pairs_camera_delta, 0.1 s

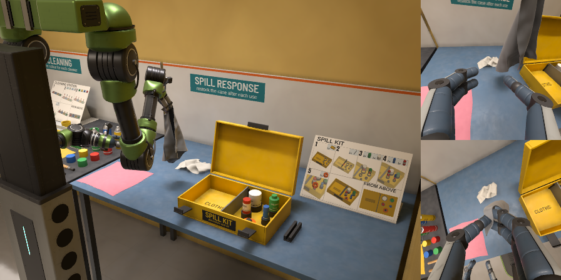R -197 -148 1687, 31 61 73, 66 42 -63, 0, tips 0 -7 146, 12 3 147, -12 1 147. L -377 15 1709, 70 8 71, 67 27 -69, 44, tips 0 31 146, 12 -30 147, -12 -30 147. Base. Camera 1736, -1 -93 -38

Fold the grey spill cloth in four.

R: position x=+0 y=-1 z=+0 thumb thumb_x=+0 thumb_y=+22 thumb_z=-13 index index_x=+0 index_y=-19 index_z=-10 middle middle_x=+0 middle_y=-18 middle_z=-10 | L: position x=+0 y=+1 z=+0 grip=+1 thumb thumb_x=+0 thumb_y=+1 thumb_z=+0 index index_x=+0 index_y=+0 index_z=+0 | base forward=+0 left=+0 turn_left=+0.0
